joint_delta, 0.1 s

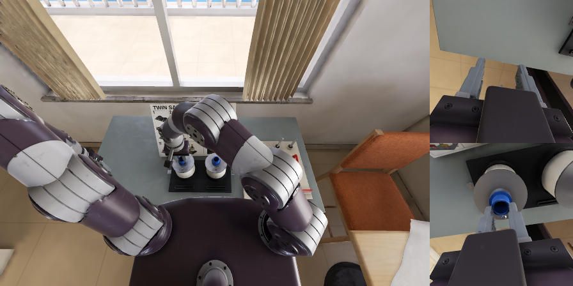R joints -49 42 19 82 -1 37 50, 358 154 168, 1 -1 -100, 0 -100 1, 26. L joints 52 26 15 113 0 27 -51, 274 467 214, -1 -1 -100, 2 -100 1, 54. Torso joints 810. Base. Head 0 58. Camera 11 3 863, 53 0 -85, 0 -100 0

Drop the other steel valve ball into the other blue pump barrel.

R519465504529500503490500 L500499500501500500501500 B500500500
